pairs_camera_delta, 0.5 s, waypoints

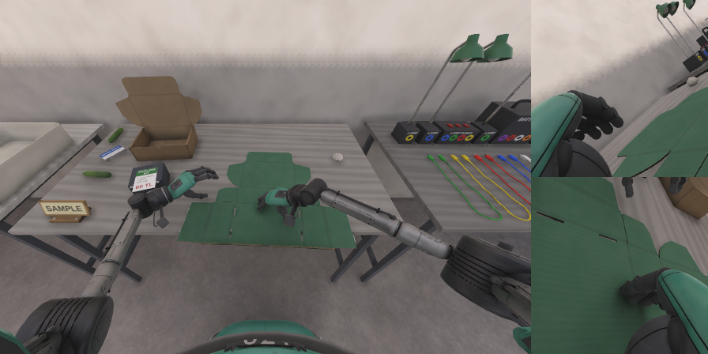R 29 136 677, -3 67 74, -85 -41 34, 96, tips 15 -12 123, 21 106 124, 5 103 125, -13 107 122, -28 104 102. L -210 34 701, 59 11 80, -50 82 26, 73, tips 15 -3 125, 21 -90 126, 4 -91 125, -12 -92 122, -28 -93 108. Base. Head 0 43. Camera 1376, 0 -69 -72

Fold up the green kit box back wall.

R: position x=+3 y=+11 z=+7 rotation rx=-1.1 ry=+0.4 rz=-0.7 grip=-10 thumb thumb_x=-2 thumb_y=+9 thumb_z=+2 index index_x=+0 index_y=+0 index_z=+0 middle middle_x=-1 middle_y=-1 middle_z=+1 ring ring_x=+0 ring_y=+0 ring_z=+0 | L: position x=+1 y=-2 z=+18 rotation rx=+0.4 ry=-0.6 rz=-0.5 grip=+1 thumb thumb_x=+0 thumb_y=+0 thumb_z=+0 index index_x=+0 index_y=-1 index_z=+0 middle middle_x=+0 middle_y=+0 middle_z=+0 ring ring_x=-1 ring_y=+0 ring_z=+0 little little_x=+0 little_y=+0 little_z=+0 | base forward=+0 left=+0 turn_left=+0.0
